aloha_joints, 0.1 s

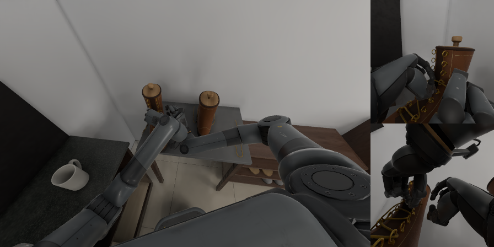R joints 49 46 -88 101 104 79 -33, 616 -56 170, 90 43 -10, 20 -19 96, 3, tips 17 33 107, 25 61 109, 6 44 75, -13 40 67. L joints 26 4 -41 99 126 92 -69, 621 12 162, 80 0 -60, -31 -85 -42, 0, tips 17 -40 108, 24 -49 109, 6 -45 65, -13 -42 58. Torso joints 635. Base. Camera 125 -21 630, 62 -17 -76, -27 -96 0
[0.461, 0.078, -0.711, 1.722, 2.206, 1.599, -1.200, 0.00, 0.017, -0.040, 0.108, 0.024, -0.049, 0.109, 0.006, -0.045, 0.065, -0.013, -0.042, 0.058, 0.849, 0.803, -1.531, 1.763, 1.820, 1.379, -0.581, 0.03, 0.017, 0.033, 0.107, 0.025, 0.061, 0.109, 0.006, 0.044, 0.075, -0.013, 0.040, 0.067, 0.635, 0.000, 0.000, 0.000]

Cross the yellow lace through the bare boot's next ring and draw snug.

[0.471, 0.062, -0.713, 1.698, 2.200, 1.598, -1.193, 0.00, 0.018, -0.044, 0.106, 0.023, -0.045, 0.106, 0.006, -0.045, 0.065, -0.013, -0.042, 0.058, 0.849, 0.803, -1.531, 1.762, 1.820, 1.379, -0.581, 0.03, 0.017, 0.032, 0.107, 0.025, 0.060, 0.109, 0.006, 0.044, 0.074, -0.013, 0.041, 0.066, 0.635, 0.000, 0.000, 0.000]
